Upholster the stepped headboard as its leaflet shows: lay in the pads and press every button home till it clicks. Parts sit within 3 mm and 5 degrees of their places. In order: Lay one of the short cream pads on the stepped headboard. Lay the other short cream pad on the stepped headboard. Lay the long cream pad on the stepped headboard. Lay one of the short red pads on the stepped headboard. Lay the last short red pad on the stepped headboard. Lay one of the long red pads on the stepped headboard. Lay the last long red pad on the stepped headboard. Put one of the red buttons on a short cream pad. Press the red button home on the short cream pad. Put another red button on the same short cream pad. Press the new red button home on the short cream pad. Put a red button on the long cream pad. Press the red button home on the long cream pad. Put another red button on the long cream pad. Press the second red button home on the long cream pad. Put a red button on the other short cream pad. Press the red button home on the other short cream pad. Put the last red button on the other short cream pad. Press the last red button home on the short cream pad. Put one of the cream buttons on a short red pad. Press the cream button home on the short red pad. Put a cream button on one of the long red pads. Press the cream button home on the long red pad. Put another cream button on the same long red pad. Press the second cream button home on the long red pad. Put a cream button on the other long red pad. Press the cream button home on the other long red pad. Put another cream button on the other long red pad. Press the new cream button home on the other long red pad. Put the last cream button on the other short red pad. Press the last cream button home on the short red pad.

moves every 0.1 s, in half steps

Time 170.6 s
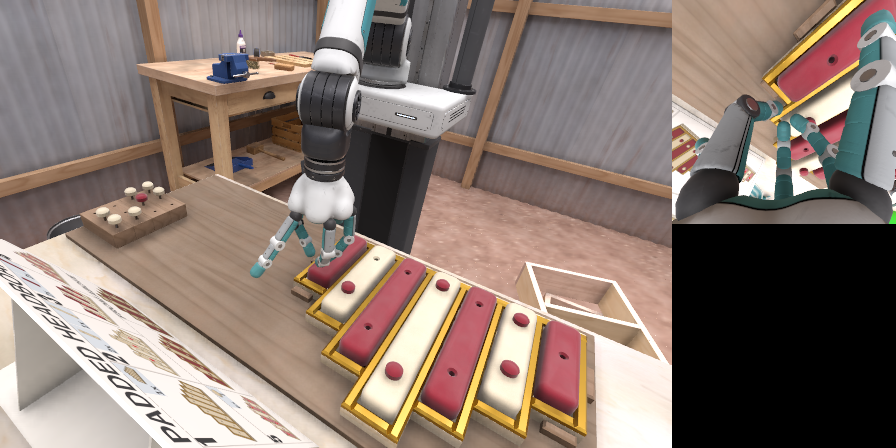C532 R497591368500600500580500440018t500482646i607465634m510514646r490513646l393465635e516455436

R406498550500514500500i507498494l494498494
R405500551501512502500r498504500l494498495
R405498551501512502500i503499498m501502500r499502500
R406498553500514500500
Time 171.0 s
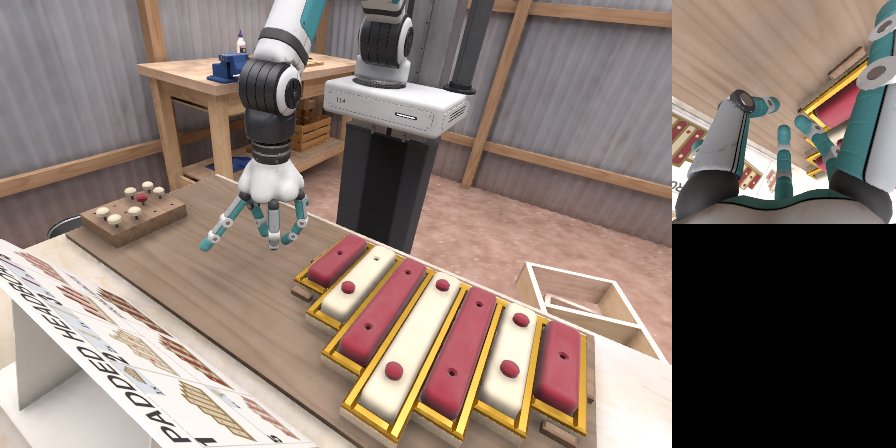C532 R476590379500600500573500432028t500478646i613464629m513518646r487518646l390464632e506453441

R407498552500514500500l497499497
R406498550501514502500
R406500550501514502500l498499498
R406500553501514502500l497499497
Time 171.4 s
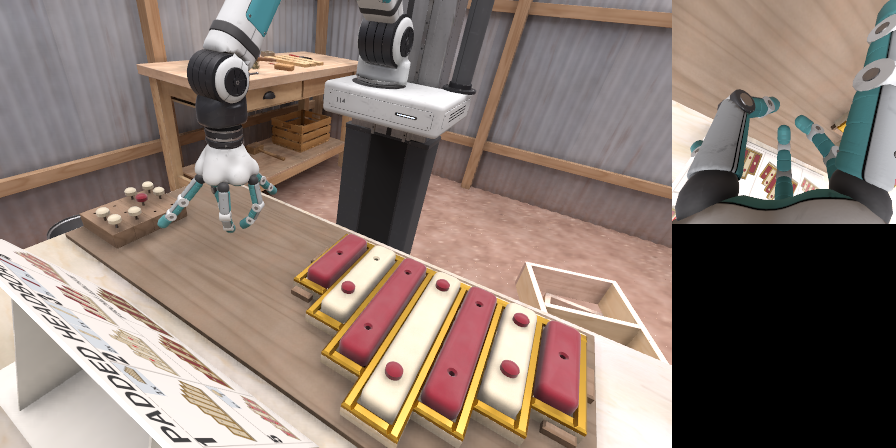C532 R458590388500600500566500425029t500478646i613464629m513518646r487518646l389464631e496453446

R406500553500514500500
R406500550500512500500l499499499
R406500550501512502500l499499499
R405498551499514503500
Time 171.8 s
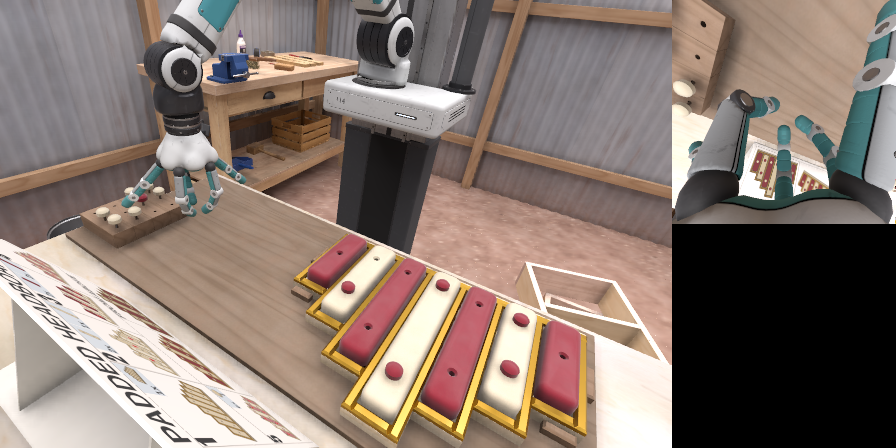C532 R434590401500600500557500418029t500478646i613464629m513518646r487518646l388463630e486456451

R406498553500514500500l499500499
R407500552500514500500
R406500550501514502500
R408500549501514502500
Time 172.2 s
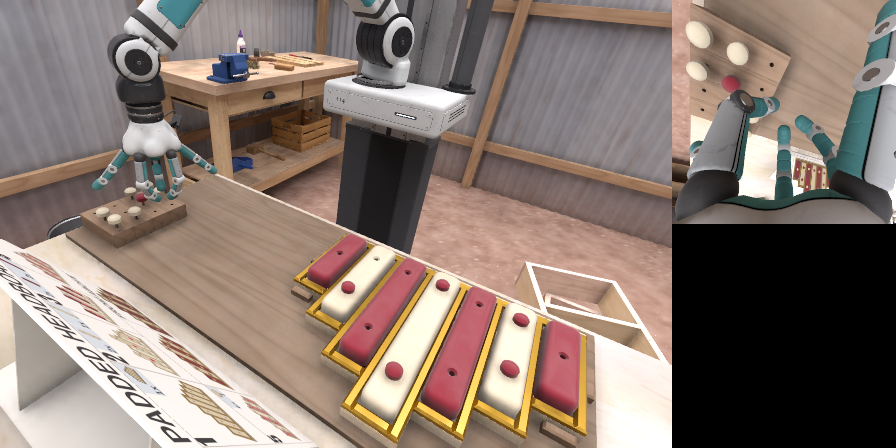C532 R416590411500600500549500413029t500478646i613464629m513518646r487518646l388464630e476460456

R416502547501512502500
R428504539499510503500
R449508528498506501500
R469510518500504500500
